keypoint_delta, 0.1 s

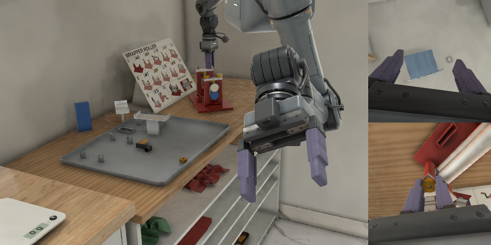R 105 489 2050, 0 100 0, -44 0 -90, 24. L 120 291 524, -11 54 -84, 81 -44 -39, 94. Base. Camera 1499, -1 35 94, 100 4 0

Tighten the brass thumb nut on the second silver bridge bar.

R499500500508500513494500487 L500500500 B500500500
